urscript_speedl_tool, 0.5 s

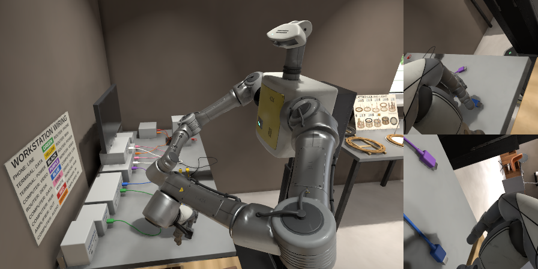R -47 705 695, 10 84 -54, 98 0 17, 19, tips 15 26 134, 17 75 136, 7 47 80, -11 43 71. L -53 634 555, -8 100 4, -46 0 -89, 19, tips 15 -26 134, 16 -75 135, 7 -47 80, -11 -43 71. Base. Camera 776, 1 42 91, 100 -1 0

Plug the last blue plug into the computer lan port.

speedl(in_tool([-0.002, 0.002, 0.003, 0.00, 0.00, 0.00]), a=5) # right
rq_move(207) # right
set_thumb([0.000, 0.000, 0.000]) # right
set_index([0.000, 0.000, 0.000]) # right
set_middle([0.000, 0.000, 0.000]) # right
set_ring([0.000, 0.000, 0.000]) # right
speedl(in_tool([-0.001, -0.001, 0.000, 0.00, 0.00, 0.00]), a=5) # left
rq_move(209) # left
set_thumb([0.000, 0.000, 0.000]) # left
set_index([0.000, 0.000, 0.000]) # left
set_middle([0.000, 0.000, 0.000]) # left
set_ring([0.000, 0.000, 0.000]) # left
set_base([0.000, 0.000, 0.000])
